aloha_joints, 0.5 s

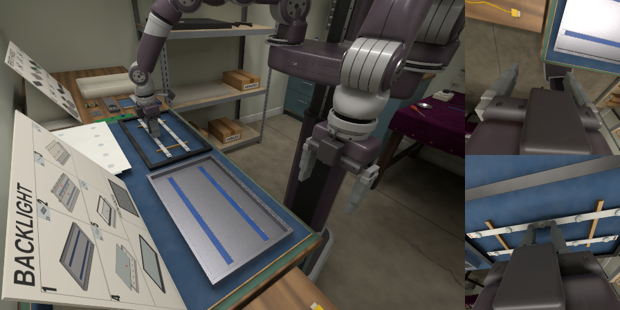R joints 41 76 11 64 -2 33 -24, 408 -497 856, -6 3 -100, -26 -97 -1, 32. L joints -5 37 24 93 -2 26 -8, 464 157 1012, 0 2 -100, -26 -97 -2, 94. Torso joints 864. Base. Camera 841 212 1306, -66 -50 -57, -63 78 5
[-0.085, 0.645, 0.411, 1.624, -0.036, 0.458, -0.146, 1.00, 0.716, 1.325, 0.197, 1.111, -0.038, 0.570, -0.418, 0.34, 0.864, 0.000, 0.000, 0.000]

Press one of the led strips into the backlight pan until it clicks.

[-0.086, 0.645, 0.411, 1.624, -0.036, 0.458, -0.145, 1.00, 0.717, 1.329, 0.195, 1.106, -0.038, 0.576, -0.420, 0.13, 0.864, 0.000, 0.000, 0.000]
